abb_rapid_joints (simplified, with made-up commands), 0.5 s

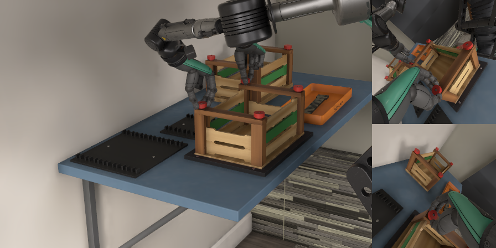R joints 68 18 -82 75 42 -111 133, 521 -128 153, 0 1 -100, 17 -99 -1, 16, tips 7 31 123, 24 61 124, 5 64 124, -10 43 56, -22 42 51. L joints 77 29 -90 56 122 -76 -95, 522 120 154, 1 -2 -100, 39 92 -2, 16, tips 20 -30 124, 25 -64 125, 5 -59 124, -10 -43 55, -22 -42 50. Torso joints 354. Base. Camera -284 1435 667, 51 -79 -35, -84 -54 -3
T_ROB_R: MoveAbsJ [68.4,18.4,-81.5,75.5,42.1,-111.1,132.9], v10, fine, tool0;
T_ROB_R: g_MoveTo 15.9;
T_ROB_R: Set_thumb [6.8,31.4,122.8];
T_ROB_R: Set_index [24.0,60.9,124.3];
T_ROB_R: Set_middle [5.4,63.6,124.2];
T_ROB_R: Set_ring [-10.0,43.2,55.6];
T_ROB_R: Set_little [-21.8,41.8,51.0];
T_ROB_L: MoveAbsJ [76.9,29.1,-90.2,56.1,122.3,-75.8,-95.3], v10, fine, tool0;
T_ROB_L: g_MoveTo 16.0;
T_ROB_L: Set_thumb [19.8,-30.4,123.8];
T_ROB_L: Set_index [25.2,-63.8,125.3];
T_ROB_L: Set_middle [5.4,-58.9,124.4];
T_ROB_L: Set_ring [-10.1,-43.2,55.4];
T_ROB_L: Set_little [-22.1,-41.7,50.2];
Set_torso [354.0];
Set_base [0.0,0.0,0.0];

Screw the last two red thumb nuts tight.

T_ROB_R: MoveAbsJ [68.2,19.3,-81.6,77.0,41.5,-110.6,131.4], v20, fine, tool0;
T_ROB_R: g_MoveTo 1.6;
T_ROB_R: Set_thumb [27.8,64.4,107.8];
T_ROB_R: Set_index [21.1,48.0,119.3];
T_ROB_R: Set_middle [5.7,48.6,117.6];
T_ROB_R: Set_ring [-10.3,42.7,55.6];
T_ROB_R: Set_little [-21.2,41.1,51.2];
T_ROB_L: MoveAbsJ [76.5,30.2,-89.7,57.8,121.7,-74.4,-93.0], v20, fine, tool0;
T_ROB_L: g_MoveTo 1.4;
T_ROB_L: Set_thumb [14.1,-61.2,110.3];
T_ROB_L: Set_index [21.3,-45.4,118.4];
T_ROB_L: Set_middle [5.6,-48.2,118.8];
T_ROB_L: Set_ring [-10.4,-42.7,55.8];
T_ROB_L: Set_little [-22.1,-41.7,51.2];
Set_base [-0.1,0.0,0.0];
